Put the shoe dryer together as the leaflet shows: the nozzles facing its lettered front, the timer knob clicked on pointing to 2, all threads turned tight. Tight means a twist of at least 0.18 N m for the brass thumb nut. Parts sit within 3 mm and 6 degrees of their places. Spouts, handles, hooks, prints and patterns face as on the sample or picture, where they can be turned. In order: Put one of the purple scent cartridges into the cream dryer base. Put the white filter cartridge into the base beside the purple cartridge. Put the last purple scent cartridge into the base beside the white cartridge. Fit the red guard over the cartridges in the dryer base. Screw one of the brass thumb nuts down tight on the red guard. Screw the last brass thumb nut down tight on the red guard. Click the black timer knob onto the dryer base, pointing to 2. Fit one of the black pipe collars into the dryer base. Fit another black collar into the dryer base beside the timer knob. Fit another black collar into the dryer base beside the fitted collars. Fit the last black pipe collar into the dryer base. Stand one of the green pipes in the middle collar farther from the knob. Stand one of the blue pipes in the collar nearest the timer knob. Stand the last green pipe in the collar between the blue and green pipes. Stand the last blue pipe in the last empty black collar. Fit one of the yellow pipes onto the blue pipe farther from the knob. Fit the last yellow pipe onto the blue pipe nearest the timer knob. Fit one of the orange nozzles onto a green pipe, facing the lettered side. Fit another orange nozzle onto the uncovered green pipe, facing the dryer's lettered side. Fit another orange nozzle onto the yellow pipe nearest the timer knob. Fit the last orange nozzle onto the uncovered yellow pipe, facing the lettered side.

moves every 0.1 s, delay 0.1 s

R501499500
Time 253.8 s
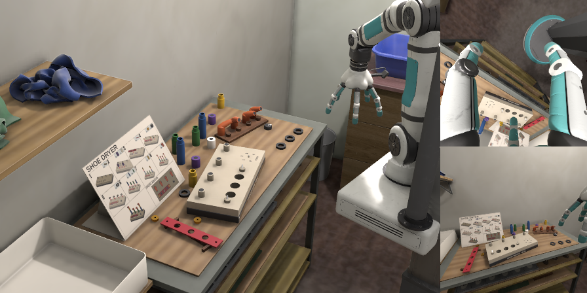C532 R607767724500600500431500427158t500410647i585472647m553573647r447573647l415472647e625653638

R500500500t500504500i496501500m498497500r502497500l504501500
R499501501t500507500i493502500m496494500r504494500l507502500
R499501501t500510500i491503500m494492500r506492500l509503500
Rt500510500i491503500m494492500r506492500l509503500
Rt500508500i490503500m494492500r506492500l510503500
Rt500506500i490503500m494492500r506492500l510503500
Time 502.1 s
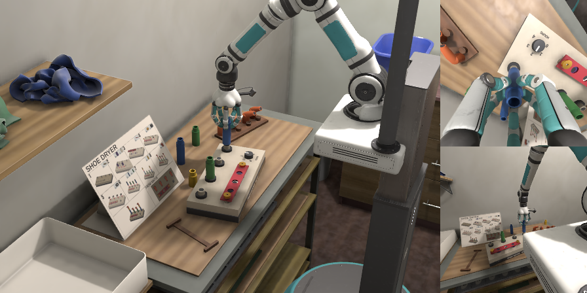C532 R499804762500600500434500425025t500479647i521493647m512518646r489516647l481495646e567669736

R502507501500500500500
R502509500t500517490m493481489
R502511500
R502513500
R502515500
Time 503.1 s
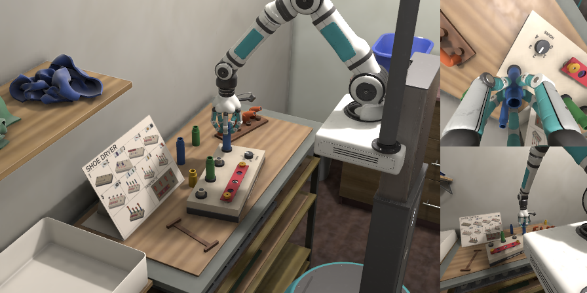C532 R499810762501600501435501424025t500480646i520493647m511518645r489516646l481496646e563673737

hold
hold
R502507501t500521488i471510481m486477484r517476481l527506482
R502511501t500522487i470511479m485476482r518475479l528506481
R502514501i469511479l528507481
R502517501
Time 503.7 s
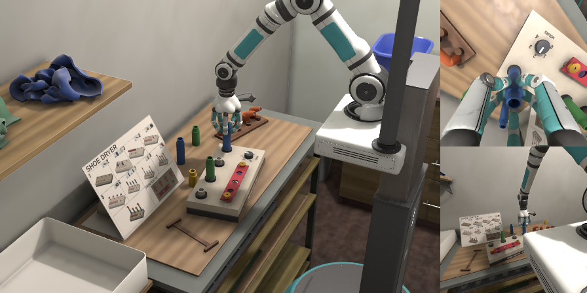C532 R499810762500600501434501424024t500480646i520493646m511518645r489516646l481496645e563673737

R502518501
hold
R502513501
R502508501
R502504501
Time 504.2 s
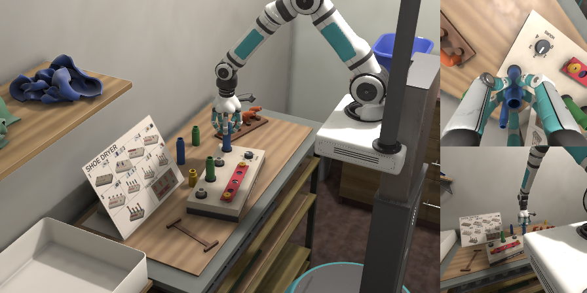C532 R499810762500600501434501425024t500480646i520493646m511518645r489516646l481496645e563673737

R502501501
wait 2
R502501501t500517491i476508486m488481488r514480486l522505487
R502500501t500506497i491503496m496493496r505493496l508502496
Rt500499500i499500500m500499500r500500499l501500500
Ri501500500m500500499r500500499l500500499
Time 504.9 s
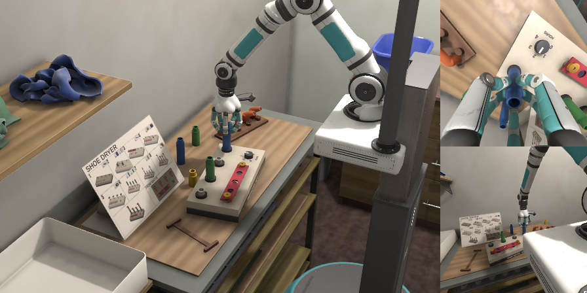C532 R499810762501600501435501424026t500479646i521493647m511519645r488517646l480496646e563672737

Rt500499500m500500499l500500499
Ri500500499m500500499r500500499l500500499
R502500500
R501495500t500496499i503499499m502502500r498502500l497499500
R501487501t500491500i508497500m506507501r494507501l491496501
R499476504i508498500m507507501r494507501l491495501
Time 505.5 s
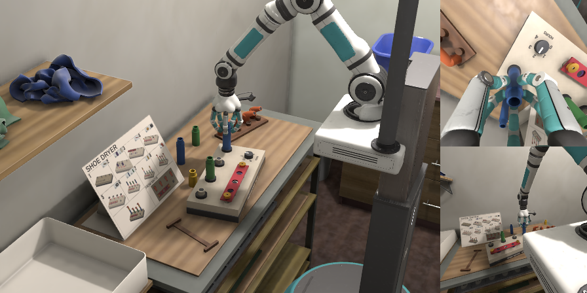C532 R499809762501600501435501424033t500475646i524492646m513521645r487519646l478495645e564672737

R495468508m505504501l494496501
R490473515i502500500m502501500
R485484521m500499500
R478497528
R471508533
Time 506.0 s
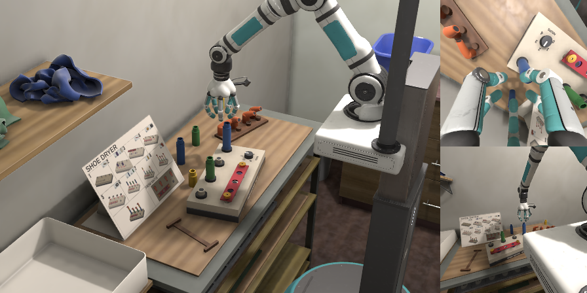C532 R493797770501600501435501424047t500469646i530490646m519526646r481526647l470491646e567670737

R468515535
R466518533500500501500m500500501
R468521532
R471524530
R478527524
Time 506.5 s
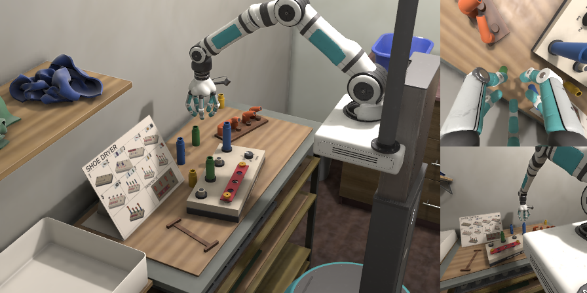C532 R475807789501600500435501424047t500469646i530490646m519526647r481526647l470491646e553687748

R485529517
R493525509
R498519503
R500511501500500501500
hold
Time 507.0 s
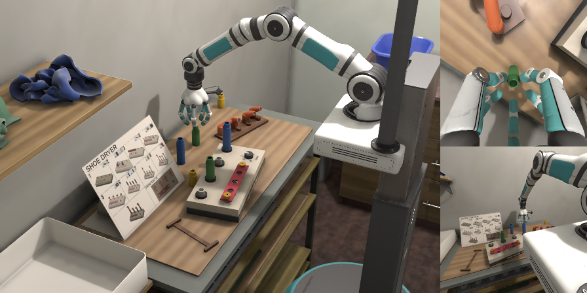C532 R469820795501600500435500424047t500469646i530490646m519526647r481526647l470491646e545702754

R501500500
hold
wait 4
R502513500t500503500i497501500m497496500r502497500l503501500
R502526500t500505500i496501500m497495500r503496500l504501500
R501529500i496501500m496495500r503496500l505501500
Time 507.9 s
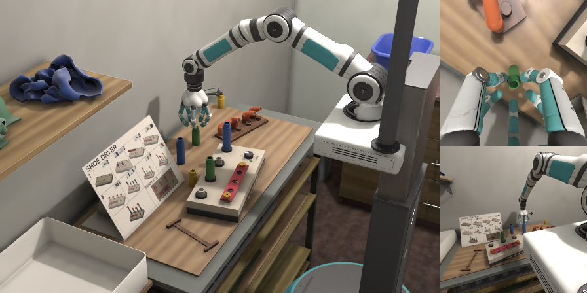C532 R469823795500600500435500424046t500469646i530490646m518525647r482525647l471491647e544704755

R501523500t500505500i496501500m496495499r503496500l505501500
R502514500t500505500i496502500m496495500r503496500l505501500
Rt500505500i496502500m497495500r503496500l505502500
R501500500t500505500i496502500m497496500r503495500l505502500
Rt500499500i495501500m500499499r503495500l501500500
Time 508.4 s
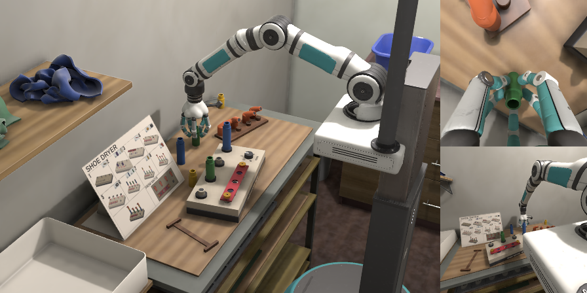C532 R469834795500600500435500424030t500477647i524493646m513518647r486519647l478493647e542711756

Ri495501500r501499499l500500499
Rt500504499i497501499m496495498r503497498l505502498
R502499500t500510497i491503495m492490495r507491495l512504495
R502494499t500511495i489504493m491488493r509489493l514505493
R502487497r508489493
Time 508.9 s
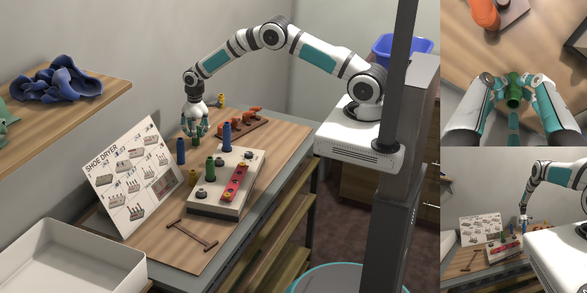C532 R469834795500600500435500424027t500478647i521493647m512517647r488517647l479493647e542711756

R505477488
R508471477m491488492r508489493l513504493
R511472467i489504494m491487492l514504493
R513476461r508488493
R513477458t500510495
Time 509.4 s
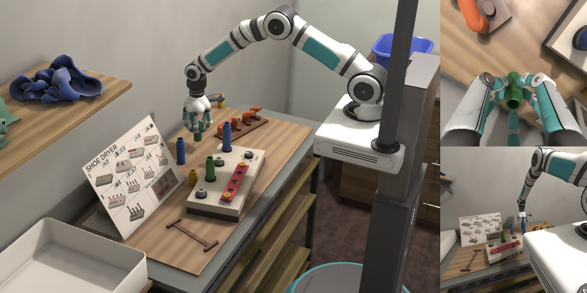C532 R472822785500600500435500424026t500478647i520493646m512516647r488517647l479494646e546698750

R513476458t500511495i488505493m490486491r509487492l515504492
R513475459l516504492
R515474460t500512494i486505493m489485490r510486491l517505491
R518477460t500513494m489484490l518505491
R521482460i486506493
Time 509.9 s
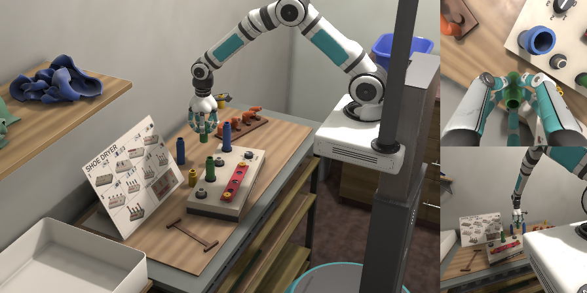C532 R478809762500600501435500424025t500478647i520493646m512516647r488516646l479493646e553681737

R523489461
R524495464
R521503470
R516510477
R509513487
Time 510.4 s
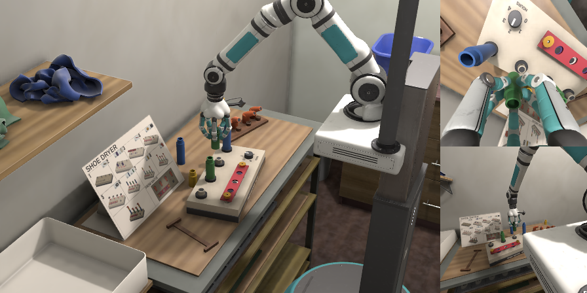C532 R489805741500600500435500424025t500479647i520493646m512516647r488516646l480493647e562671727

R505513494
R502508499
hold
hold
R502499500
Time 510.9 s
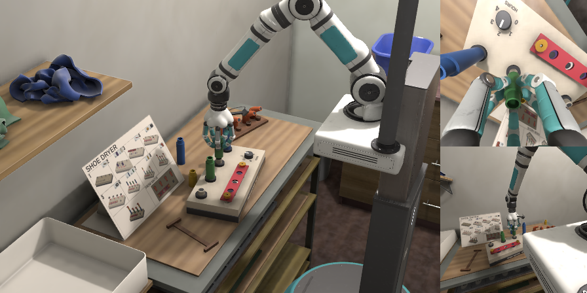C532 R491811737500600500435500424025t500479647i520493646m512516647r488516646l480493647e560673726

hold
hold
R501499501
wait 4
R501501500t500516491i483507490m486480486r513482488l522506487
R501504500501500501500t500517491i482508490m486479485r513482487l523506487
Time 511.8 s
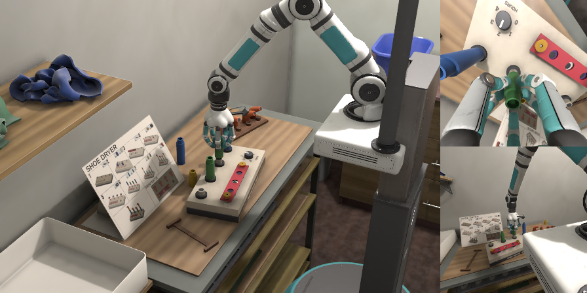C532 R492811737500600500435500424025t500479647i520493646m512516647r488516646l480493647e560673726

R501506501i481508489l523506486
R502507501r513482487
R502509501
R501511500
R502513500
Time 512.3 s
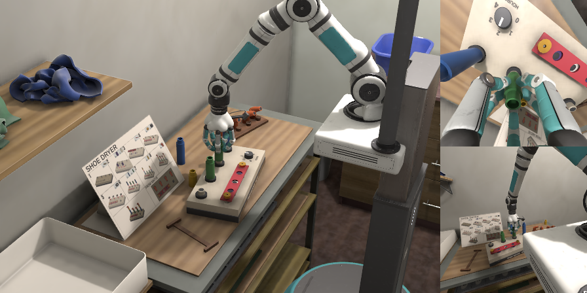C532 R491815737499600501435500424025t500479647i520493646m512516646r489516646l480494646e558674726

R502514500
R502513501
R502510501
R502504500
R502500500i480507488m485481486l522507487
